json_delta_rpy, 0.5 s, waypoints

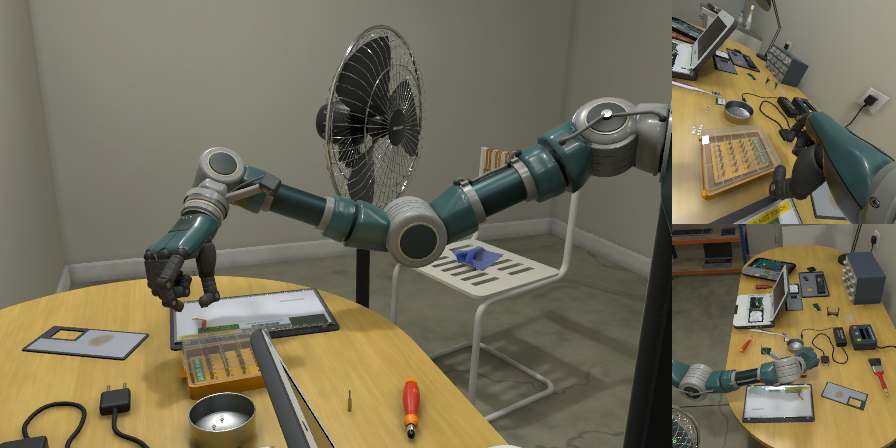R 551 -614 71, 28 24 -93, 95 5 30, 24, tips 16 20 106, 16 74 108, 7 43 75, -10 40 66, -21 39 59. Camera 1108 -102 413, -85 -45 -29, -47 88 0

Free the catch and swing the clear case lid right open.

{"arm": {"position": {"x": 19.0, "y": -14.3, "z": -46.2}, "rotation": {"roll": 4.0, "pitch": -4.8, "yaw": -2.4}, "grip": 0.26, "thumb": {"thumb_x": -0.1, "thumb_y": 0.0, "thumb_z": -0.1}, "index": {"index_x": 0.5, "index_y": 0.5, "index_z": -0.1}, "ring": {"ring_x": -0.1, "ring_y": -0.1, "ring_z": 0.0}, "little": {"little_x": 0.3, "little_y": 0.0, "little_z": 0.0}}}
